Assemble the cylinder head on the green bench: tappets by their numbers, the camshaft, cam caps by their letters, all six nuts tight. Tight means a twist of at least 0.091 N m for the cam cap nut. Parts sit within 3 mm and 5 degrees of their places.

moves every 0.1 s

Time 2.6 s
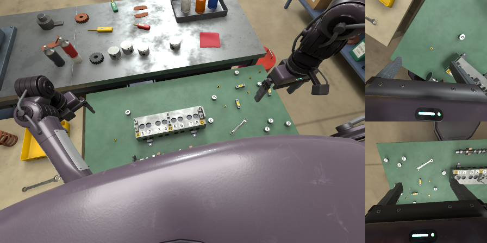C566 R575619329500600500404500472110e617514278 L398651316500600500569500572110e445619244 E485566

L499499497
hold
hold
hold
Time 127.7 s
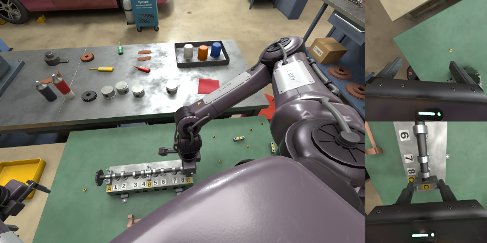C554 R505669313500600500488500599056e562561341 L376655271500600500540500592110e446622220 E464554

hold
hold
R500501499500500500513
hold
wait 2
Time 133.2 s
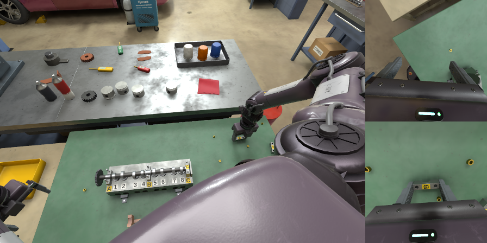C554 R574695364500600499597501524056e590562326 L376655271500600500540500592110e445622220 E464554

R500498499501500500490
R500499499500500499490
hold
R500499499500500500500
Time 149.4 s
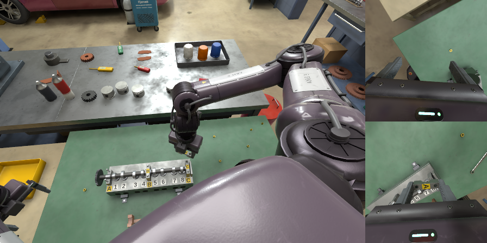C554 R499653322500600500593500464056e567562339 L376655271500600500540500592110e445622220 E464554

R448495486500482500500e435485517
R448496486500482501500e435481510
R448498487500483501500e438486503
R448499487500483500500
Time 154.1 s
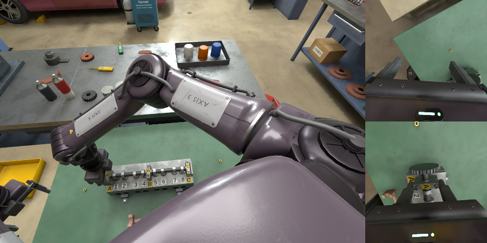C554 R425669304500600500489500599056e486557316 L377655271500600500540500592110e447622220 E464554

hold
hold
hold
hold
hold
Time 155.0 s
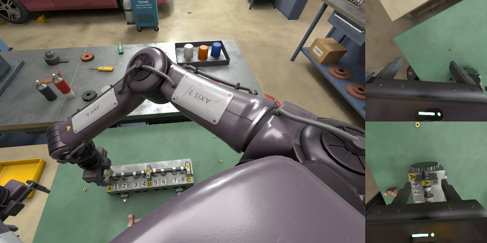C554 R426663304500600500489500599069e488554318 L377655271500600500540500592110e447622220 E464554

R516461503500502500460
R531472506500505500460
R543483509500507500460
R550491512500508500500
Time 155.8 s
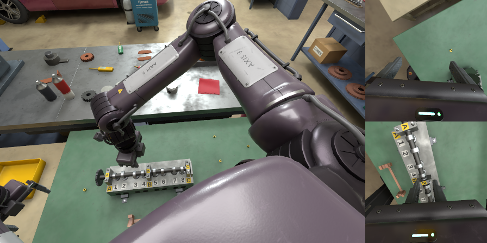C554 R460648312499600500509500600027e519542339 L376655271500600500540500592110e446622220 E464554

R552498511500509499500e545494511
R553498511500509500500
R553499511500508500500
R553500511499509499500e558507501
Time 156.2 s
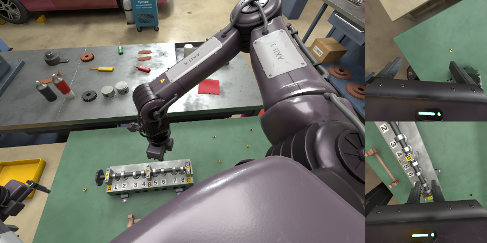C554 R484648318499600500523500597024e542540343 L376655271500600500540500592110e446622220 E464554

R552501511500509499500e559511496
R552503511500509500500e563515489
R551507511500508500500e563516483
R551512510500508500500e557516479
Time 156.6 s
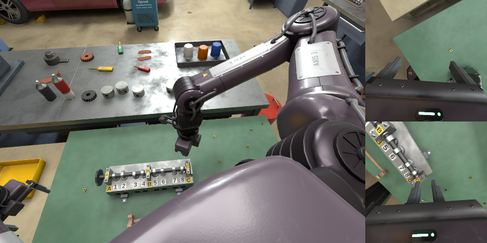C554 R506649323499600500536500593024e570546339 L376655271500600500540500592110e446622220 E464554

R549517510500508499500e551516474
R547522510500508499500
R544526510501508500500
R542529509501508500500
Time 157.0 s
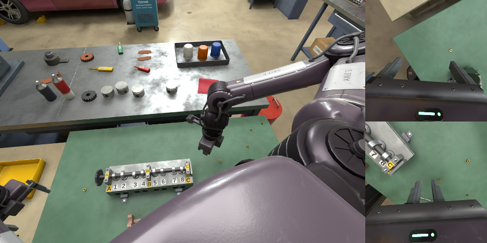C554 R527659328500600500547500588024e591552326 L376655271500600500540500592110e445622220 E464554

R540532508500507500500
R537535507500506500500
R530539506501505500500
R520543504501504500500e491512508 Le498499500
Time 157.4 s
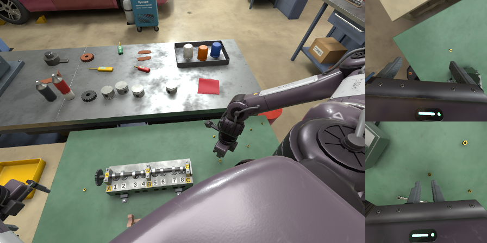C554 R543676332500600500555500583024e597554321 L376655271500600500540500592110e445622220 E464554

R511539502e486514512
R504529499e486513511
R499515499
hold
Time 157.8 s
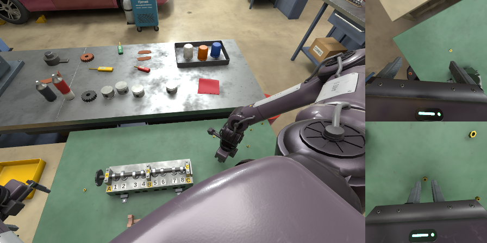C554 R546689333500600500557500582024e592559325 L376655271500600500540500592110e445622220 E464554

R500499498
hold
hold
hold
R499499499
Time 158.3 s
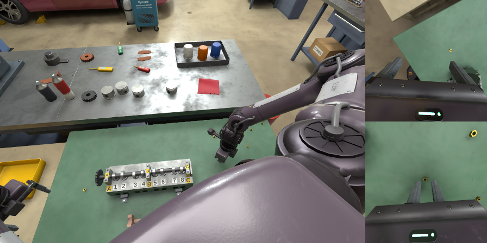C554 R546689333500600500557500582024e592559325 L376655271500600500540500592110e445622220 E464554

R498499499
R498499499
hold
hold
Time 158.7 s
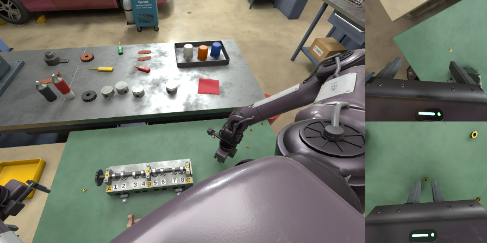C554 R546689333500600500557500582024e591560325 L376655271500600500540500592110e445622220 E464554

R500506498500502500500
R500514498500504500500
R501516498
R500514499500501500500
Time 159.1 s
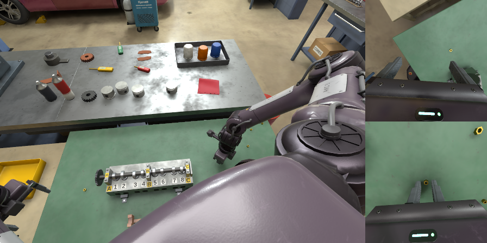C554 R546694333500600500560500580024e589562327 L376655271500600500540500592110e445622220 E464554

R500508499
R500502499
hold
R500499498500500500476
hold
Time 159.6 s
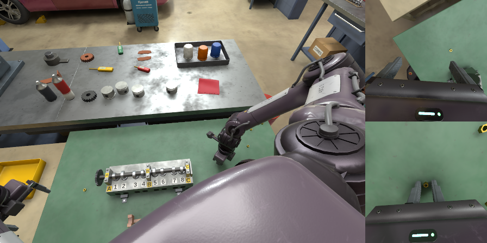C554 R546697333500600500560500580024e587564328 L376655271500600500540500592110e445622220 E464554

hold
hold
hold
hold
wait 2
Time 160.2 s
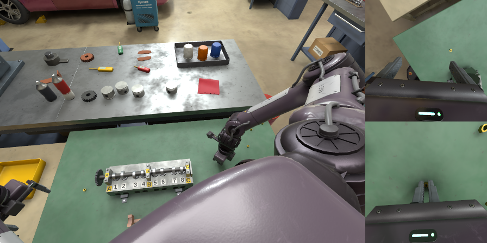C554 R546697333500600500560500580010e587564328 L376655271500600500540500592110e445622220 E464554

R498491498
R494482497500497500500
R484472494501491500500
R474466490500486500500
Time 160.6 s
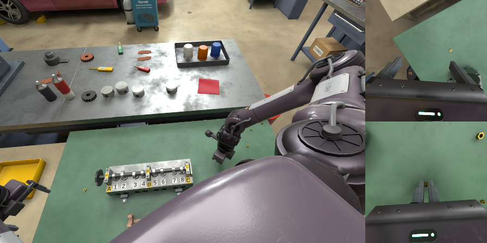C554 R542689331499600500555500584010e590561326 L376655271500600500540500592110e445622220 E464554

R470464488500483499500
R468464488500482499500
R467465488500482500500
R467466488500482500500
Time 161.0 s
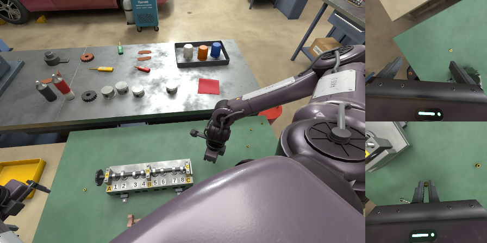C554 R528674326500600500530500595010e588558328 L376655271500600500540500592110e445622220 E464554

R467468487500482500500
R467471487500482500500e472497517
R467476487500482499500e467497520
R467480488500482499500e465498519
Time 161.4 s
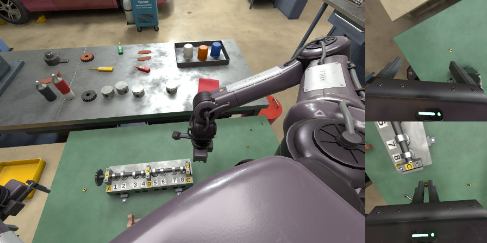C554 R514660321500600501502499600010e577557335 L376655271500600500540500592110e445622220 E464554

R467485487499482500500e463499516
R467489487500482500500e462500515
R467493487500482500500e459500513
R467496487500482501500
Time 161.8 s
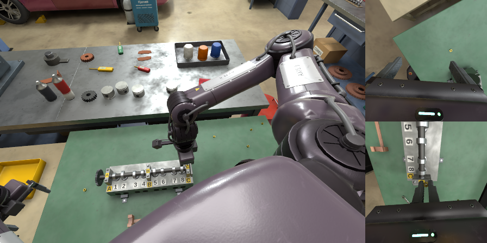C554 R499656315500600500474500597010e561557341 L376655271500600500540500592110e446622220 E464554

R467498488500482501500
R468499488500482500500
R468499487500482500500
R467499487500482500500
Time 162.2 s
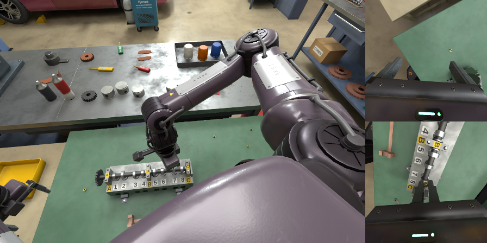C554 R484655310500600500448500585010e543558343 L376655271500600500540500592110e446622220 E464554

R467500488500482500500
R468500488500482501500
R471501488500483501500
R474503490500485500500
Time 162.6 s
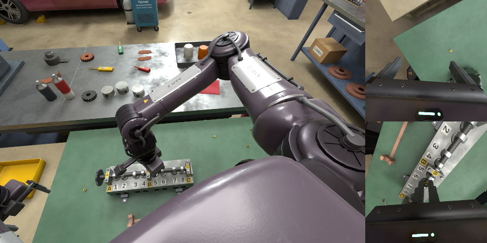C554 R470656305500600500426500568010e527559341 L376655271500600500540500592110e446622220 E464554

R484509494500490500500
R494513497
R500509499
hold
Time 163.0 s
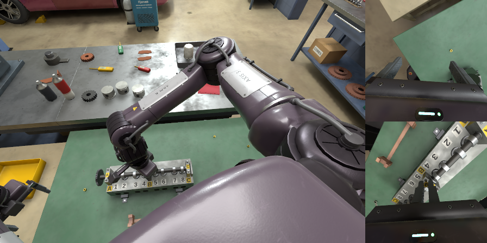C554 R466660303500600500421500561010e522561340 L376655271500600500540500592110e446622220 E464554

hold
hold
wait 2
R501500500
R502500500
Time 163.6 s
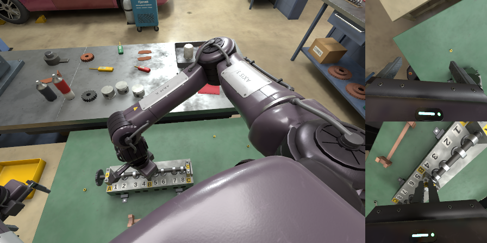C554 R466660303500600500421500561010e522561340 L376655271500600500540500592110e446622220 E464554

hold
R501499499500499500500
hold
hold
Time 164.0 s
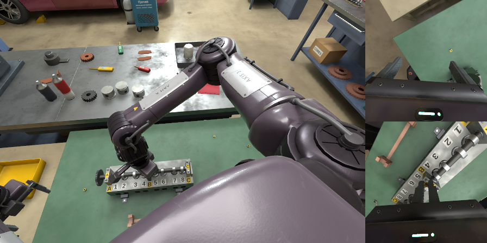C554 R466660303500600500420500560010e522561340 L376655271500600500540500592110e446622220 E464554

R501503500
R501507500
R501508500
R500507500
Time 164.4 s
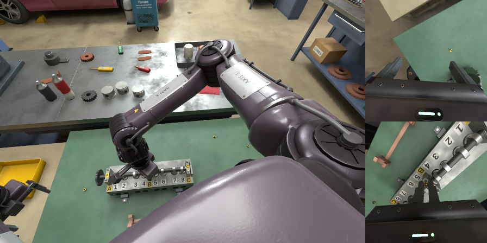C554 R466663303500600500420500560010e522562339 L376655271500600500540500592110e446622220 E464554

R500506499
R501505499
R501503500
hold
hold
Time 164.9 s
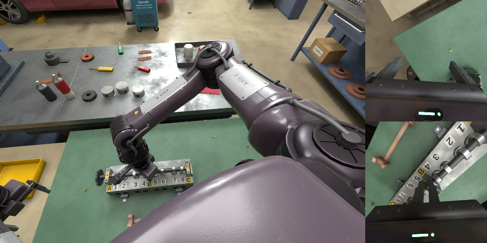C554 R466665304500600500420500560010e521563339 L376655271500600500540500592110e446622220 E464554

R501501500500522500500
R501501500500544500500e504510499
R501501500500551500500
R501501500500552500500
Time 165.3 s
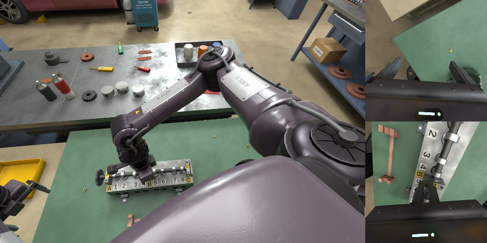C554 R466665303500600500461500592010e523567339 L376655271500600500540500592110e446622220 E464554

R501501500501552500500
R501501500501552500500e501502500
R501501500500552500500
R501501500500552500500e499499500
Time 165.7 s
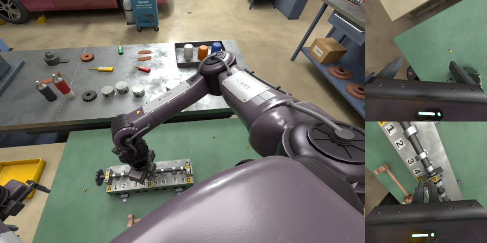C554 R466665303500600500538500593010e524570339 L376655271500600500540500592110e446622220 E464554

R501501500500552500500e498498500
R501500500500552500500e500500500
R501500500500552500500e499499500
R501500500500552500500
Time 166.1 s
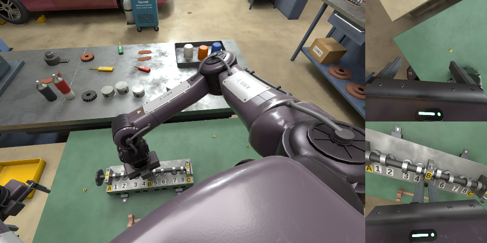C554 R466665303500600500589500546010e524569339 L376655271500600500540500592110e446622220 E464554

R501500500501551500500e498501499
R501500500500551500500e497499499
R501500500500551500500e498498500
R501500500500551500500e499499500
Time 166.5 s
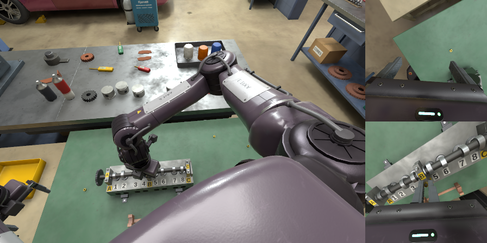C554 R466665303500600500592500461010e524568339 L376655271500600500540500592110e446622220 E464554

R501500500500551500500e500502499
R501500500500551500500e498500499
R501500500500551500500
R501500500500551500500e498499500
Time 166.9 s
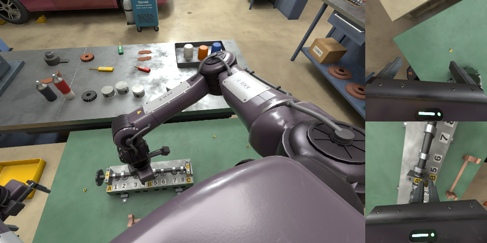C554 R466665303500600500546500411010e525570339 L376655271500600500540500592110e446622220 E464554

R501500500500551500500
R501499500500551500500e498500499
R501499500500552500500e498497500
R501499500500550500500
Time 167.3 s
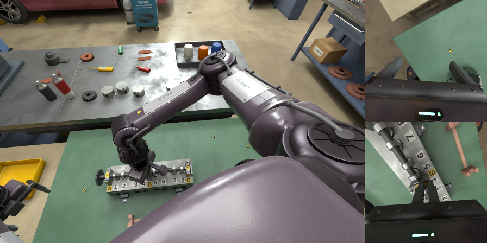C554 R466665303500600500460500408010e524569339 L376655271500600500540500592110e446622220 E464554

R501499500500542500500
R501499500500534500500
R500499499500530500510e506517496
R501499500500522500508e509523494
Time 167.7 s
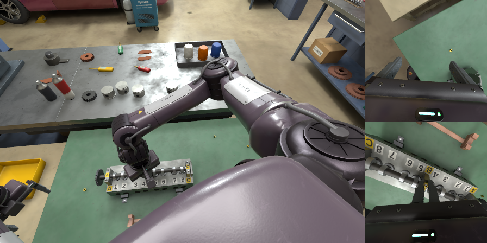C554 R466665303500600500417500445010e527574338 L376655271500600500540500592110e446622220 E464554

hold
hold
hold
R500500498500486500500e496490503
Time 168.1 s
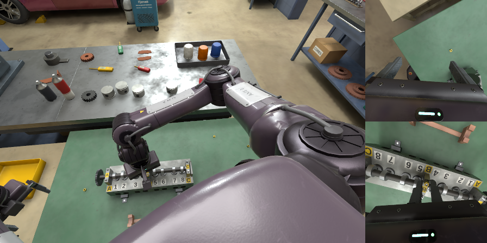C554 R466664304500600500413500452018e528578337 L376655271500600500540500592110e446622220 E464554

R500500498500463500500e488474506
R501499500500449500500e487472506
R501499500500446500500
R501499499500446500500
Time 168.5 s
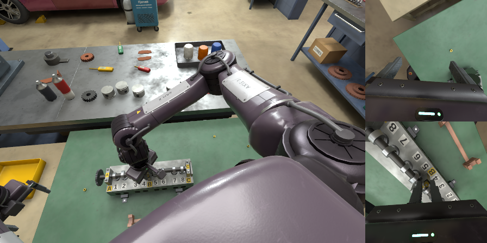C554 R466665303500600500463500407018e524568339 L376655271500600500540500592110e446622220 E464554

R501499499500446500500e493486501
R501499500500446500500
R501499499500446500500
R501500499500446500500
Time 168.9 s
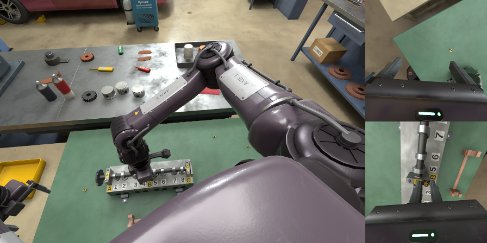C554 R466665303500600500544500410018e521563339 L376655271500600500540500592110e446622220 E464554

R501500500500446500500
R501499500500446500500
R501499499500445500500
R501499499500446500500
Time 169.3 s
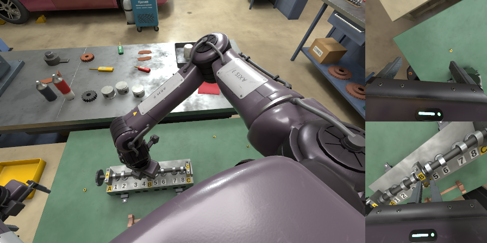C554 R466665303500600500596500473018e518558339 L376655271500600500540500592110e446622220 E464554

R501499499500446500500e490483498
R501499499500446500500
R500499500500446500500
R500500499500446500500
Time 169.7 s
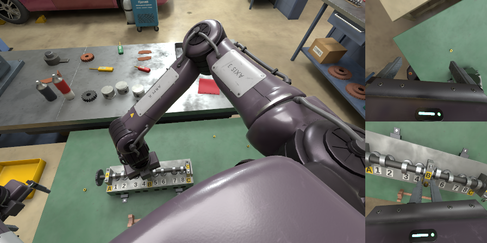C554 R466665303500600500585500553018e514551338 L376655271500600500540500592110e446622220 E464554

R501500500500446500500e497494499
R502499500500446500500e501501501
R501499500500446500500e502503502
R501500499500446500500e501503501
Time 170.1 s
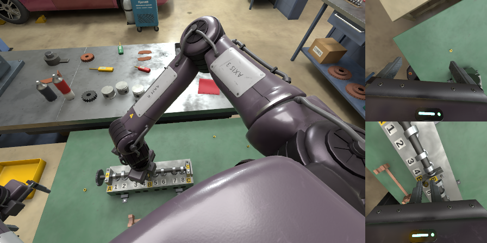C554 R466665303500600501517499599018e513550337 L376655271500600500540500592110e446622220 E464554

R501500499499446500500e500500501
R501499499499445500500e499499500
R501499500500446500500e499498500
R501500499500446500500e499501500
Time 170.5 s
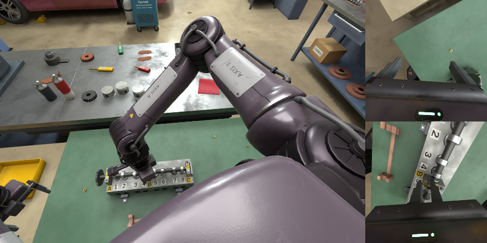C554 R466665303500600500447500585018e513549337 L376655271500600500540500592110e446622220 E464554

R501500500500446500500e499500500
R501499500500446500500e500501501
R501499500500446501500
R501500499500445500500
